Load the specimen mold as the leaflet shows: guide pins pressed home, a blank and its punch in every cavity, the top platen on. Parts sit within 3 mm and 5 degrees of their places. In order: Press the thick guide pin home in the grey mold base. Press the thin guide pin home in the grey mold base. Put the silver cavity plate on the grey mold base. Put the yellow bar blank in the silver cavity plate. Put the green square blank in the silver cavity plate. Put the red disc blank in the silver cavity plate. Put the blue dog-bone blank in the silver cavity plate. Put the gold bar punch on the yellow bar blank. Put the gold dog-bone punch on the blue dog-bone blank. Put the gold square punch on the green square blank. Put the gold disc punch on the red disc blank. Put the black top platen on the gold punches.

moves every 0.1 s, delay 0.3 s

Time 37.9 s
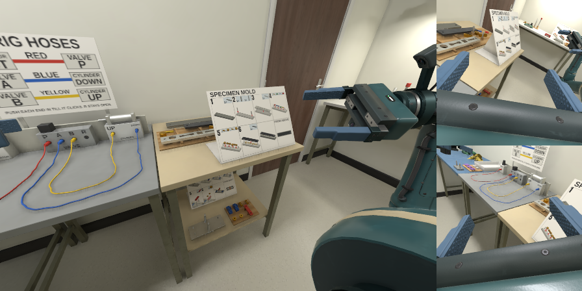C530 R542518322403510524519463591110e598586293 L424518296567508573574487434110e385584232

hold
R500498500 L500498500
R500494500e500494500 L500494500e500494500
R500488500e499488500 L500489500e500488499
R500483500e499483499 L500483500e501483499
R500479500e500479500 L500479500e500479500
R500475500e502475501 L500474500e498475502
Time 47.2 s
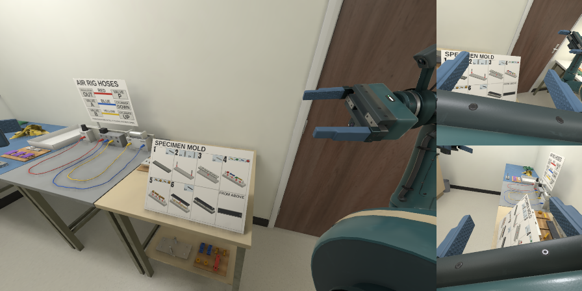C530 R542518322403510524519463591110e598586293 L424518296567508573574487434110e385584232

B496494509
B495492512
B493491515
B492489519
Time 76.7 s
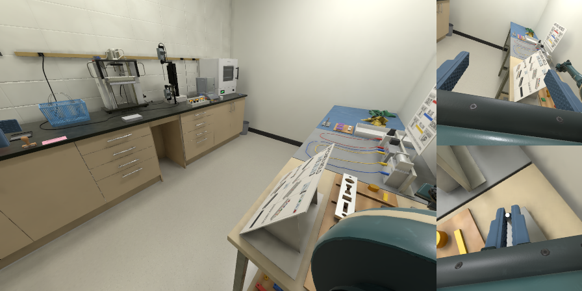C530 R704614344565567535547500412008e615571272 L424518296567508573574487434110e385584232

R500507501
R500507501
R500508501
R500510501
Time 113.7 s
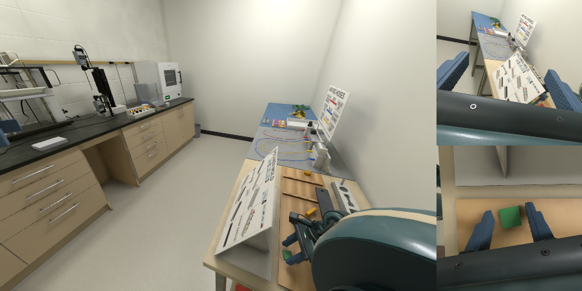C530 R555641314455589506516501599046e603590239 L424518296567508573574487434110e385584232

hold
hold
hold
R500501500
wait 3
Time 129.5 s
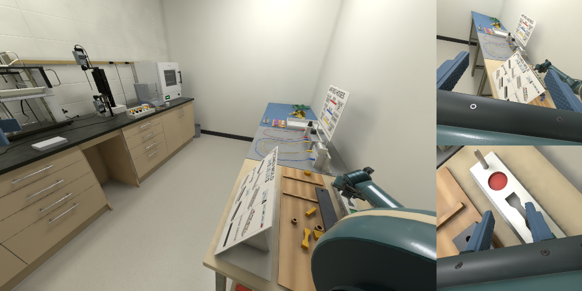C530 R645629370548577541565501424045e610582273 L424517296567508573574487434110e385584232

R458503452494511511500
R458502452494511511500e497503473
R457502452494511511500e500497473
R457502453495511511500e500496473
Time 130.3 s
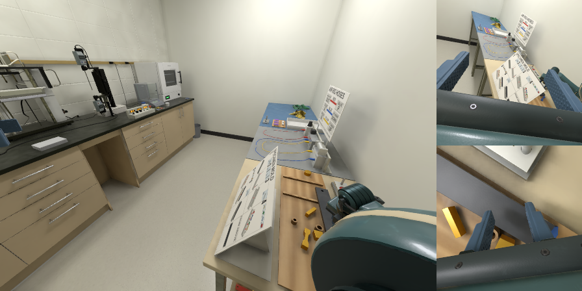C530 R609630327530595513536501407045e607587247 L424518296567508573574487434110e385584232

R479506478498505506500
R486507486499504504500
R493505493499502503500
hold
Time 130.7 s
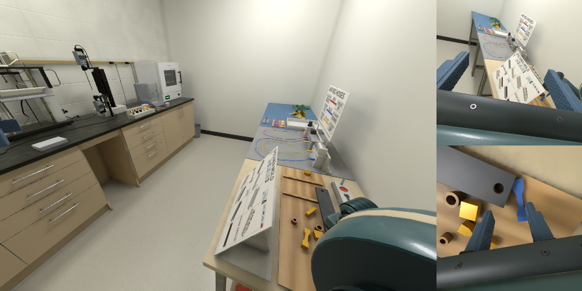C530 R594632310517598505523501403045e601590235 L424518296567508573574487434110e385584232

hold
R500500500
R500501500500500500490
R500506499
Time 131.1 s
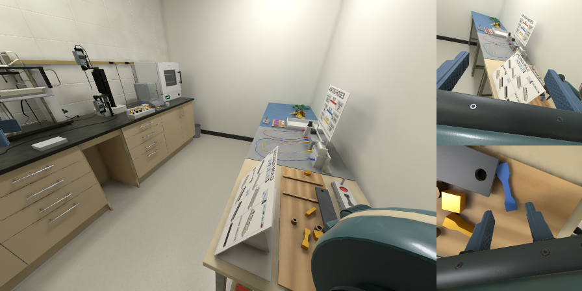C530 R590634306513599504520501402045e599591232 L424518296567508573574487434110e385584232

R500513499
R499516499499500501500
R500516500
R500514500
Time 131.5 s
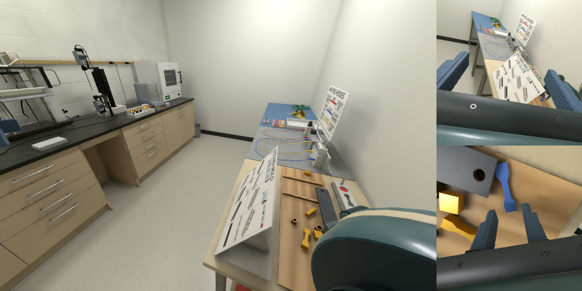C530 R590636306513599503520501402035e599592231 L424518296567508573574487434110e385584232

R500511500
hold
R500501500
hold
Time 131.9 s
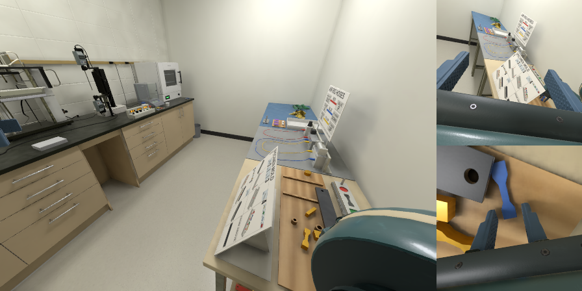C530 R590642306512599502520500402035e597593231 L424518296567508573574487434110e385584232

hold
R500500500500500500479
hold
hold
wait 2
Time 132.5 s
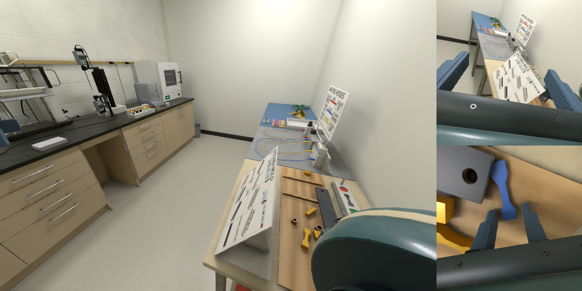C530 R590643306512599503520500402035e597593231 L424518296567508573574487434110e385584232

hold
R499500500
R497500499
R494500499
R492500498
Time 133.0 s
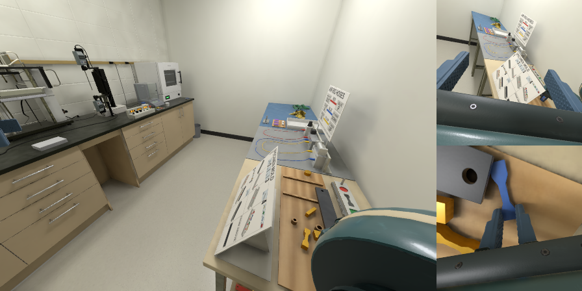C530 R590643306512599503520500402019e597593231 L424518296567508573574487434110e385584232

R491500498
R491500498
R491500499
R491500499
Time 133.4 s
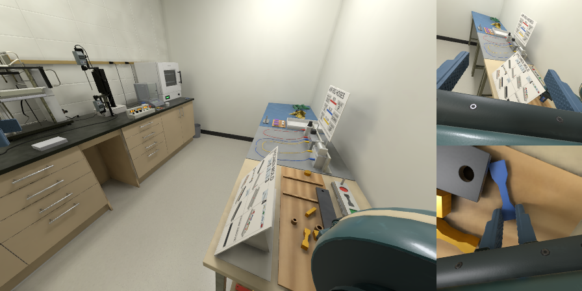C530 R587643305513599503520500402019e596593230 L424518296567508573574487434110e385584232

R494496499
R498487500500498500500
R507478506500494500500
R519473517500489500500
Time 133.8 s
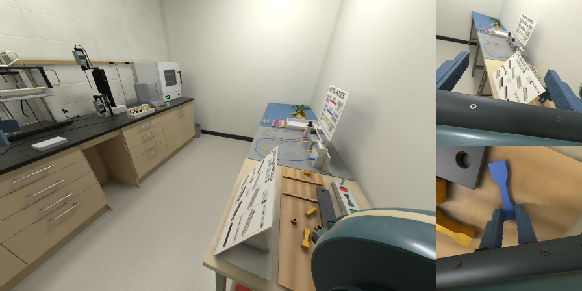C530 R583643304512599503520500402019e595594231 L424518296567508573574487434110e385584232

R531475527500485500500
R540483535500483500500
R546489540500481500500
R547495541500481500500
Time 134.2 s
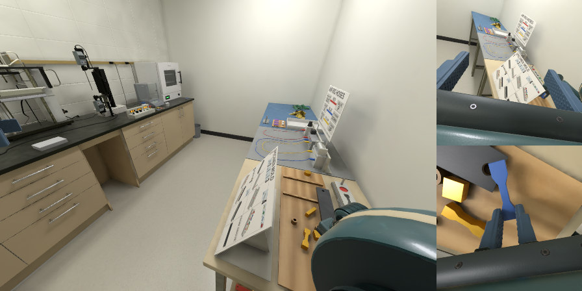C530 R589633310512599504532500405019e600592234 L424518296567508573574487434110e385584232

R547498541501481500500
R547499542501480500500
R547500542501480499500
R547501541501481499500
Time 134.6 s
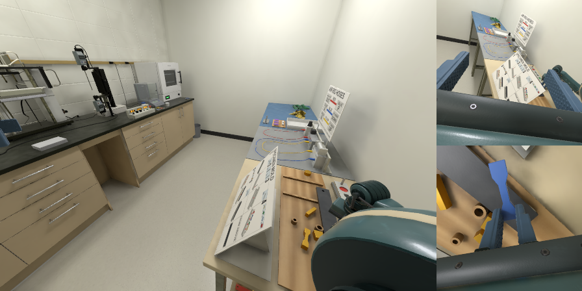C530 R609629327510599507557500418019e609584247 L424518296567508573574487434110e385584232

R546501540500481500500
R544502539500482500500
R539504535501483499500
R531505528501487499500
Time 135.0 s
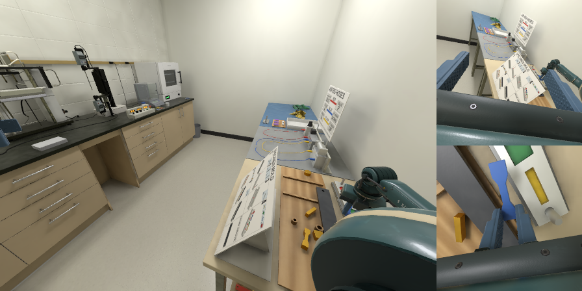C530 R629629346507599510579501439019e614576264 L424518296567508573574487434110e385584232

R525506522500490499500
R518508514500493499500
R509512507501496499500
R503510502
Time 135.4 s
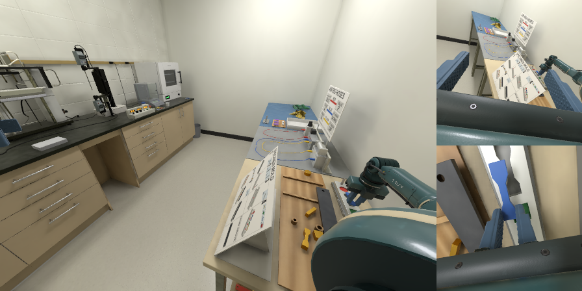C530 R645630360504599511591501458019e614567283 L424518296567508574574487434110e385584232

hold
R500501500
hold
hold
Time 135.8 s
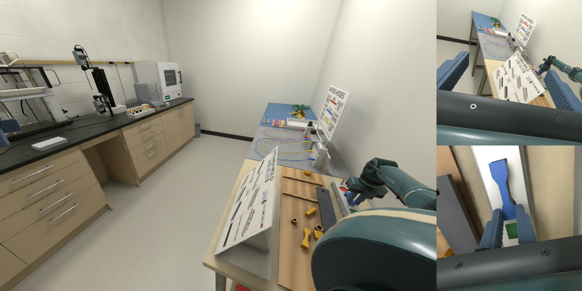C530 R649633363505599512593500463019e610565292 L424518296567508573574487434110e385584232

hold
R501502500
R501504500500500499500
R501505501
R501505500
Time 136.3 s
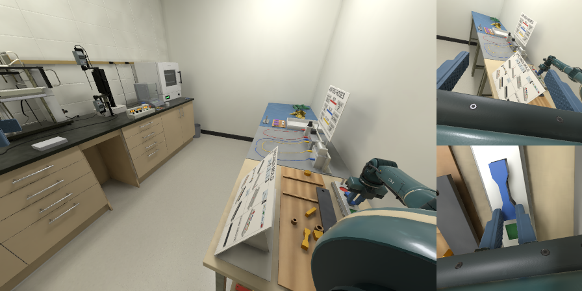C530 R649634363505599512593500463019e610566292 L424518296567508573574487434110e385584232

R500504500
R499504500
R500505500
R500505500
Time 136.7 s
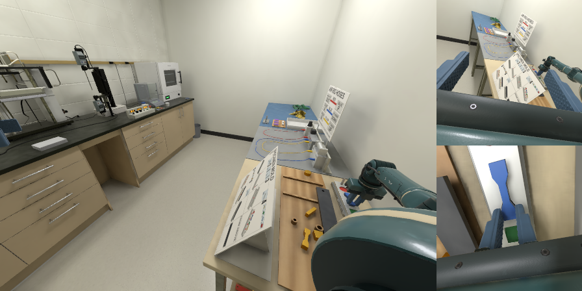C530 R650636363506599512593499463019e609566293 L424518296567508573574487434110e385584232

hold
hold
R500500500
hold
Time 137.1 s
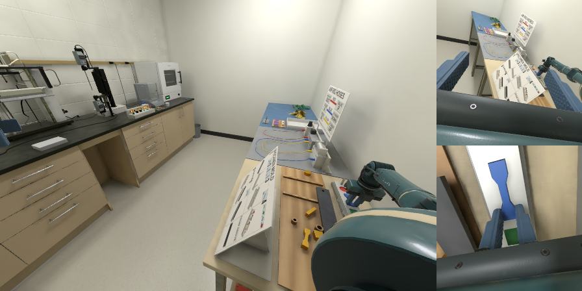C530 R650637363506599512593499463019e609567293 L424518296567508573574487434110e385584232

hold
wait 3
R500500500501500500515
R500500500501500500511
hold
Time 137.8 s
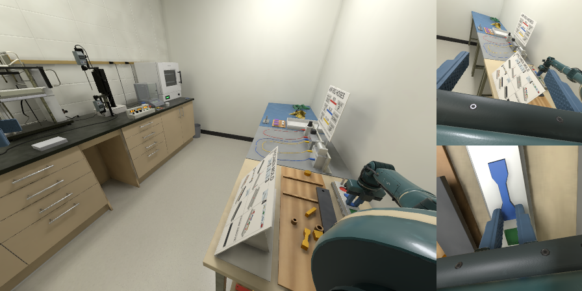C530 R650637363506599512593499463019e609567293 L424518296567508573574487434110e385584232

hold
hold
hold
R500496500
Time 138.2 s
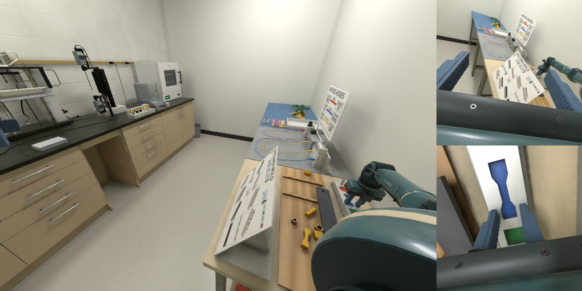C530 R649637363506599513593500463030e609567293 L424518296567508573574487434110e385584232

R500488500500501500500
R495485499501504499500
R486486498502507498500e510501478
R482487497504509498500
R475489497506512497500
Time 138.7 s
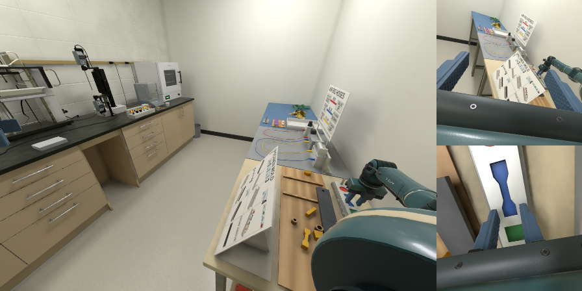C530 R649634363506599513592500462030e610566292 L424518296567508573574487434110e385584232

R463492496507516495500
R453493494508518494500
R450495494509519493500
R450498494508520493500
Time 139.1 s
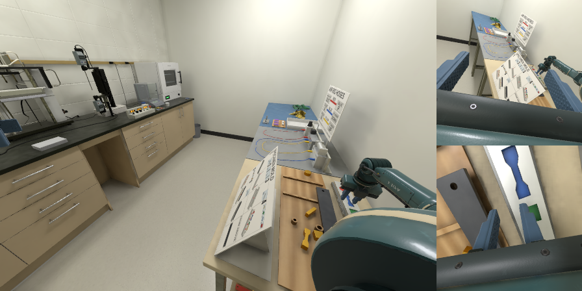C530 R638629362513597519585499447030e614568280 L424518296567508573574487434110e385584232

R452501495507518493500
R457502495506516494500
R465502495505514495500
R474503496503511496500
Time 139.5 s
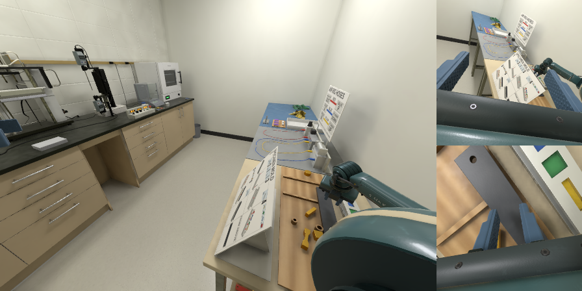C530 R617627359530592525566499425030e615573271 L424518296567508573574487434110e385584232

R482505498502507497500
R489505499501504498500
hold
hold
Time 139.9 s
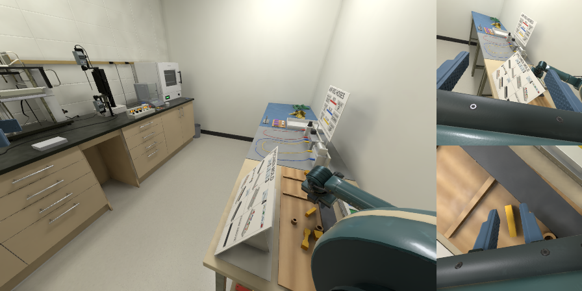C530 R603628356542588524551499414030e613575275 L424518296567508573574487434110e385584232

hold
hold
R500509500500500501500
R499517499
R499521499500500501500
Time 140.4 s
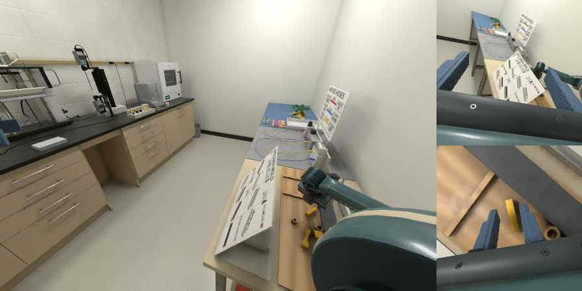C530 R601629356543587523549499413030e612575277 L424518296567508573574487434110e385584232

R500521500
R500517500
R499512500
R499506500
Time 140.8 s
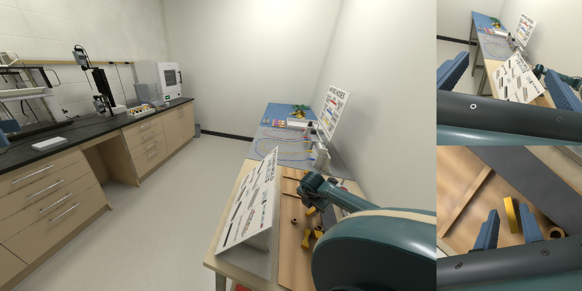C530 R601636356542588523549500413030e611577277 L424518296567508573574487434110e385584232

hold
hold
R500500500500500500478
hold
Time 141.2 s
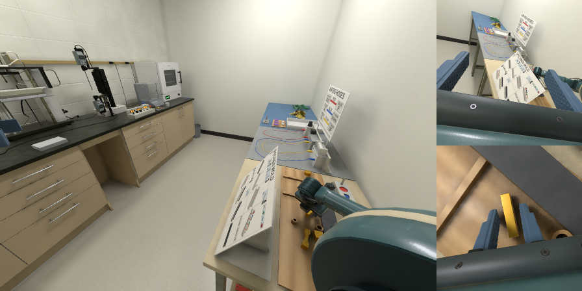C530 R601641356542588523549500413030e610579277 L424518296567508573574487434110e385584232

hold
hold
hold
hold
